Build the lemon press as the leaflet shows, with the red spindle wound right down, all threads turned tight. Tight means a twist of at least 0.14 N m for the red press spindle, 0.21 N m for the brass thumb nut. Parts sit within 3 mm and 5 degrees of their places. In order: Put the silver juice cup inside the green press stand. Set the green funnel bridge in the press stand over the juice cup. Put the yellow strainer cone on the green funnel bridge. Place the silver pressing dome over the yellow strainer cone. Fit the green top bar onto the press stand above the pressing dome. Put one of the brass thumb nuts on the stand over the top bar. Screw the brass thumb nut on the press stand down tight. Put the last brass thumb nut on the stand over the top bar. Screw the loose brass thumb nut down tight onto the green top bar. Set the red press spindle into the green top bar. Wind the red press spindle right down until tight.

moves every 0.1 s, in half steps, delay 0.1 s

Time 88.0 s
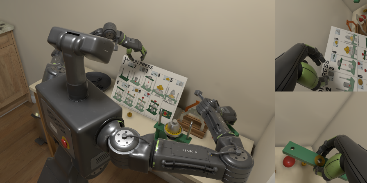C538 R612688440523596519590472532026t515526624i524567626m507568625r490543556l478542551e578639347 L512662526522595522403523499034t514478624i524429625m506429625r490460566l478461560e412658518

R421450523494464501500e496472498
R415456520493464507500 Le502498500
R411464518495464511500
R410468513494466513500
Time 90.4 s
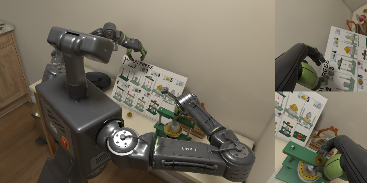C538 R560690446483598510556501583026t514525624i524566626m506567625r490543556l478542551e578635347 L512662526522595522403523499034t514478624i524429625m506429625r490460566l478461560e412658518

hold
R498496498
R498498498t503520495i499489497m499492498
Rt501507499i500496499m500497499
Rt500499500i500501500m500501500
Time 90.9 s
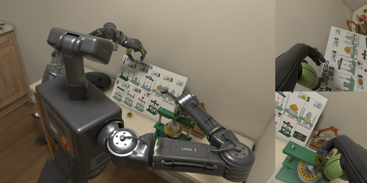C538 R560690446483598511556501583027t514525624i524566626m506567625r490543556l478542551e578635347 L512662526522595522403523499034t514478624i524429625m506429625r490460566l478461560e412659519

Rt500497500i500503500m500503500
Rt500496500i500505500m500505500
Rt501493500i500509500m500508500r500498504l500499502
Rt501495500i500507500m500505500r500499503l501498505
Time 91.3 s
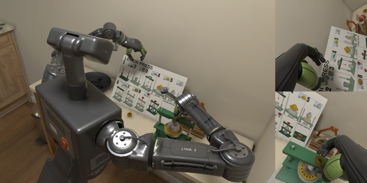C538 R560690446483598511556501583035t514521624i524571626m506572625r490543556l478542551e578635347 L512662526522595522403523499034t514478624i524429625m506429625r490460566l478461560e412659519

Ri500503500r500498507l500499504
Rr500499504
Rr500500504l500500502
Rt500501500r500500502
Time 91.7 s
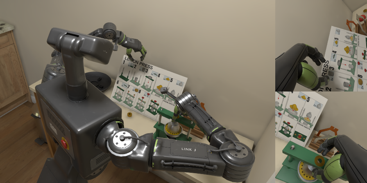C538 R560690446483598510556501583043t515517624i524576626m506576625r490541562l478540556e578635347 L512662526522595522403523498034t514478624i524429625m506429625r490460566l478461560e412659519

Rr500500502
R498496498r500500502l500500502
R498476498r500500502
R502452498500502498500r500499501l501500501
R512442497503506488500r500499501
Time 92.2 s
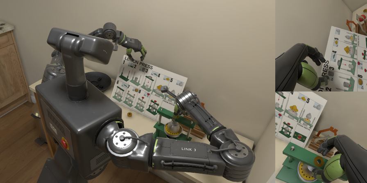C538 R560687446483598510556501583042t515518624i524576626m506576625r490541566l478540559e578634347 L512662526522595522403523499034t514478624i524429625m506429625r490460566l478461560e412659519

R525448497507510477500l501499501
R547468497510512469500
R569490498510512467500
R587510498510514469500e501516488
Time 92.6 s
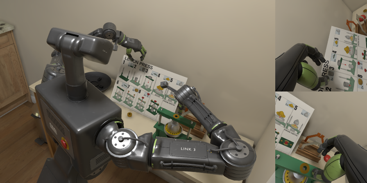C538 R568678446501599516561486578042t515518624i524576626m506576625r490540566l479539560e577631346 L512662526522595522403523499034t514478624i524429625m506429625r490460566l478461560e412659519

R597522499510514471500e501518490
R599530500509512477500e501522492
R599536498506512485500e501526494
R601530500503512490500e502520500
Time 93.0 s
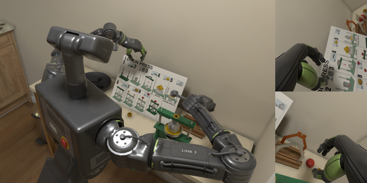C538 R590683446521595521564470571042t515518624i524576626m506576625r490540566l479539560e577635343 L512662526522595522403523498034t514478624i524429625m506429625r490460566l478461560e412658518

R601532500503512494500e503518508
R600530502503510494500e504516515
R601532500503510494500e504514517
R599536500503510494500 Le500498500
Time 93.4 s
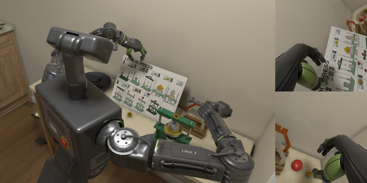C538 R612691447527594520568466565042t515518624i524576626m506576625r490540566l479539560e578639345 L512662526522595522403523499034t514478624i524429625m506429625r490460566l478461560e412658518

R597538501505510495500
R589550500502510496500
R576568501502510500500
R560582503499510508500
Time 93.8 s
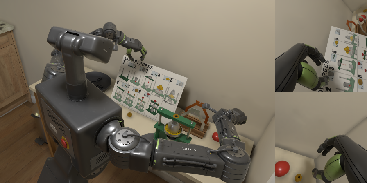C538 R633701447531593519572464560042t515518624i524576626m506576625r490540566l479539560e579643350 L512662526522595522403523499034t514478624i524429625m506429625r490460566l478461560e412658518

R544592503494508517500
R526594503489508525500
R514590502485508528500
R506572503483508528500
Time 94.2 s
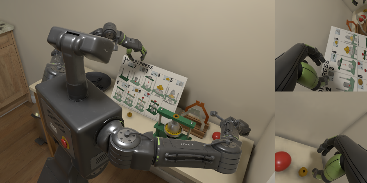C538 R641721447518598512580478557042t515518624i524576626m506576625r490540566l479539560e579650362 L512662526522595522403523499034t514478624i524429625m506429625r490460566l478461560e412658518

R502554502483506526500
R498544502487504521500
R498536502490504513500
R498522498495502505500
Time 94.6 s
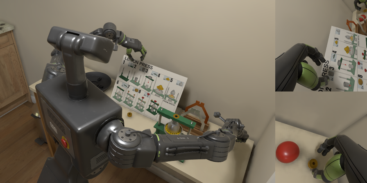C538 R641733447501600501584499555042t515518624i524576626m506576625r490540566l479539560e577655376 L512662526522595522403523498034t514478624i524429625m506429625r490460566l478461560e412658518

hold
R497498496500500500500
hold
R498498498i500499500
